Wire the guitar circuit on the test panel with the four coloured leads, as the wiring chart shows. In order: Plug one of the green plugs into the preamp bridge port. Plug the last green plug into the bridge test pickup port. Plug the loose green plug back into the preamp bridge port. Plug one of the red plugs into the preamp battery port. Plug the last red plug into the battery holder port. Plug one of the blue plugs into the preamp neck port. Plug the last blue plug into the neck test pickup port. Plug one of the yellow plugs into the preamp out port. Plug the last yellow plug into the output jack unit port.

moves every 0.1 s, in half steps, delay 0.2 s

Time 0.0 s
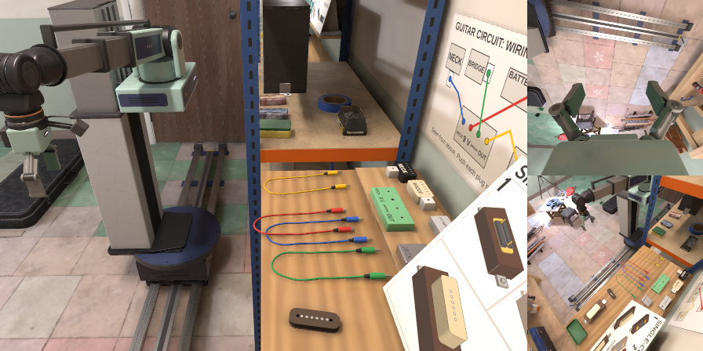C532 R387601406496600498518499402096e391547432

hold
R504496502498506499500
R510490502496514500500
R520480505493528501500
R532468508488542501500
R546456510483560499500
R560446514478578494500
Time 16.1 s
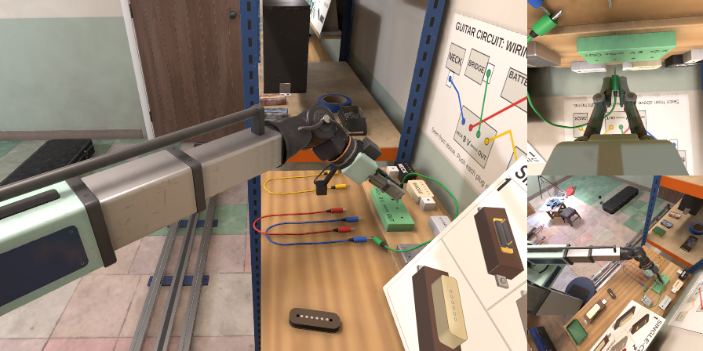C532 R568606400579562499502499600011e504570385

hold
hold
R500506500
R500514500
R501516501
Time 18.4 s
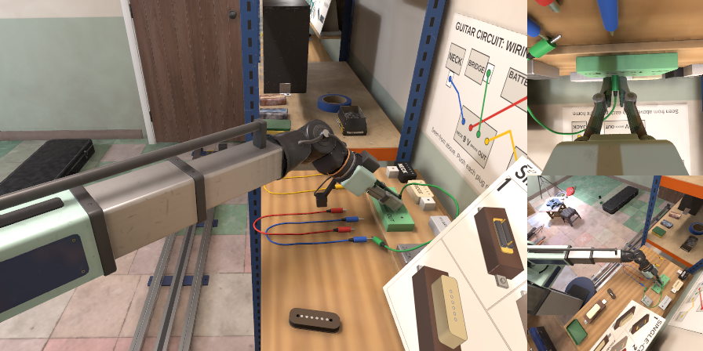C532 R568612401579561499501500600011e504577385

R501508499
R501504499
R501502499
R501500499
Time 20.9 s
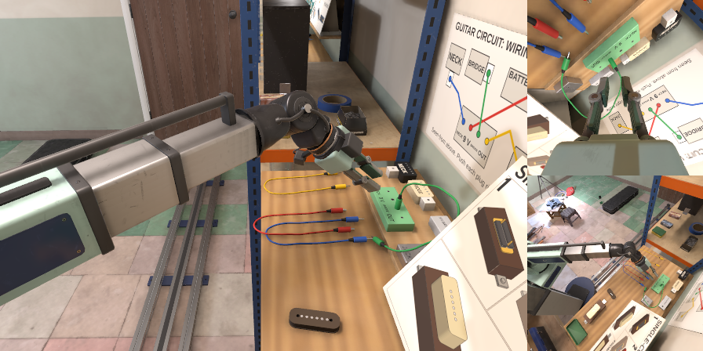C532 R555597398573567513536446576021e494561376

R506488472610588555500
R506490472607590560500
R505494470600592565500
R505498470595594569500
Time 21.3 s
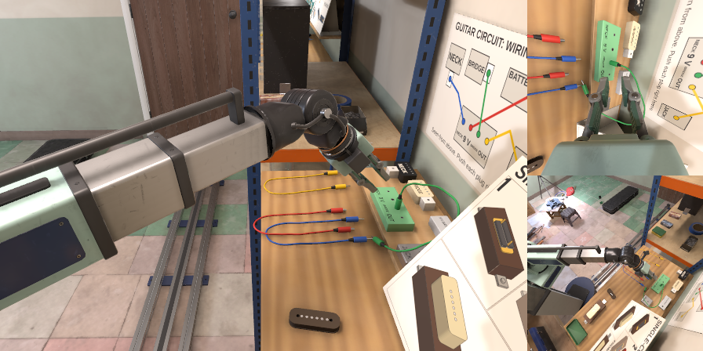C532 R555595394563573526574433509021e498556366

R505502470590598572500
R506506472587600574500
R506508469581604577500
R506510469577604581500
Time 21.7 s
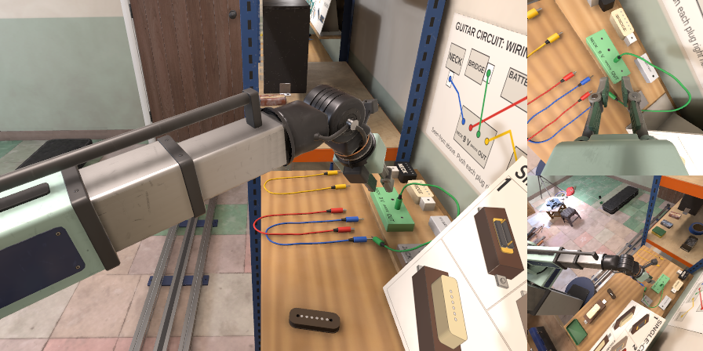C532 R556594389551578537578477441021e505553357

R506512469570606586500
R506512469564606588500
R505516470557608590500
R506522469551610592523
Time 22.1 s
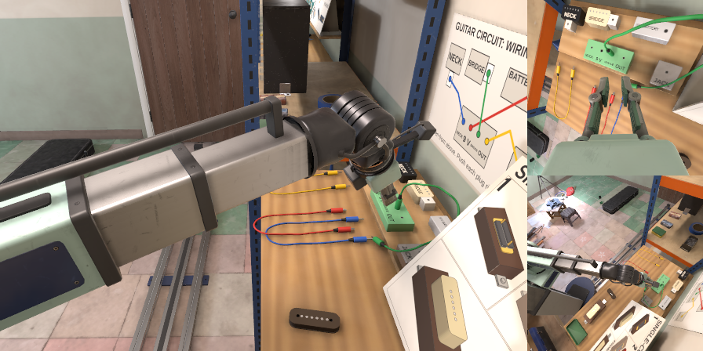C532 R557596385539581545529535411021e511553349

R506532469544612594500
R507540468537614595500
R505546468529616595500
R505550468522616594500
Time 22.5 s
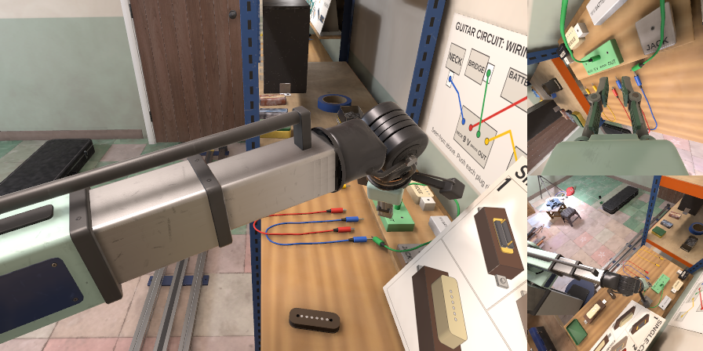C532 R557600380525583549454555430028e519554343

R505546470515608586500
R505542473509596575500
R504534479504576558500
R503524486501554541500
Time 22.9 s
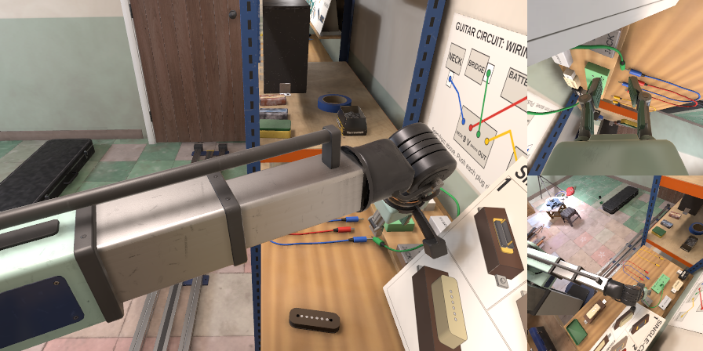C532 R558607375512587548405524481044e527559339

R501514493501534524500
R500508494500518514500
hold
hold
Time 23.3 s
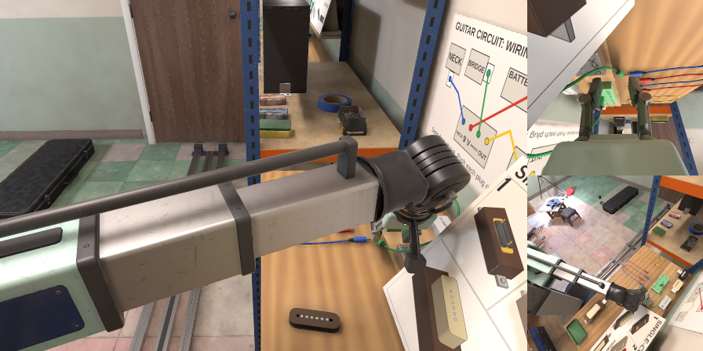C532 R559611373507588547401502511044e531562337

R500500500
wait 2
R499502504501492496474
R497506508503486492500
R496510516504474484500
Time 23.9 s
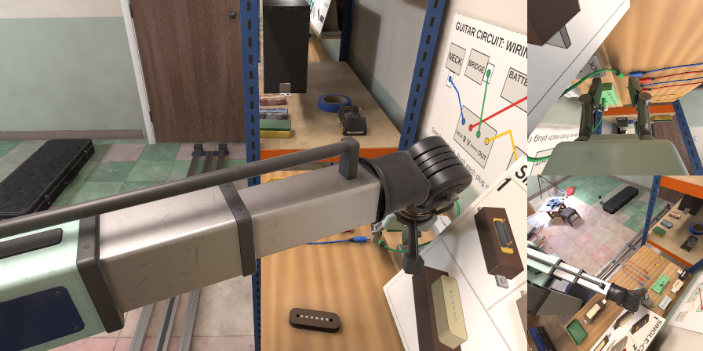C532 R559611372506588546401500513044e532562337

R496512521504466479500
R494514523504460476500
R493516524503458475500
R494516525505458473500
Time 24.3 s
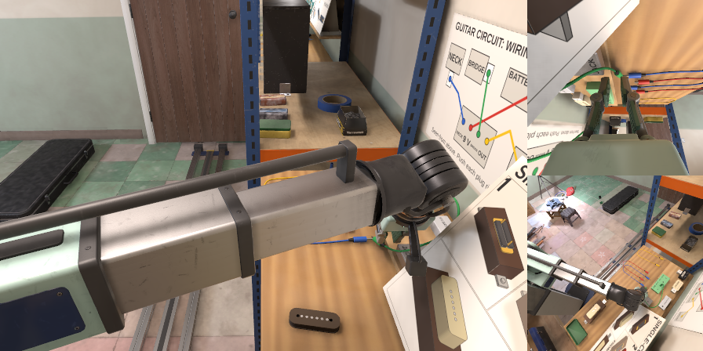C532 R558613374506587549400506502018e531564338

R494514525505460473500
R494512523504464476500
R494510517503472480500
R496508510503482489500
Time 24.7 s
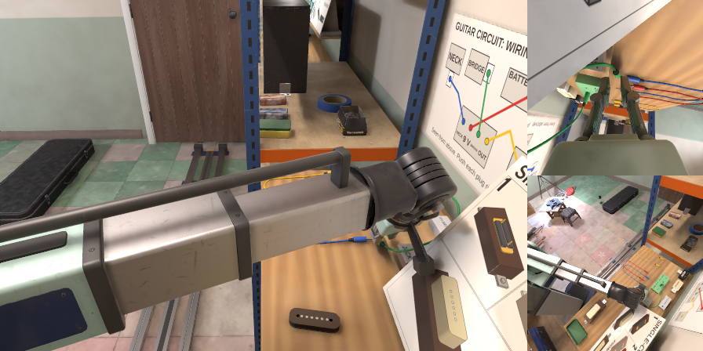C532 R557615378507585552404521479018e530567340

R499504504
hold
hold
hold
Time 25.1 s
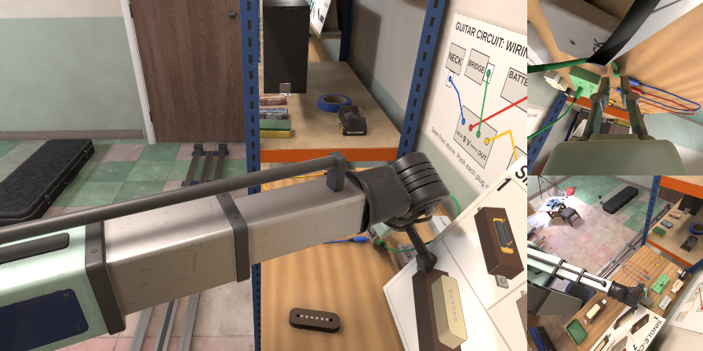C532 R556616380507584554410529468018e529569340

R500502500
R500506500
R500510500
R500512500
R500514500
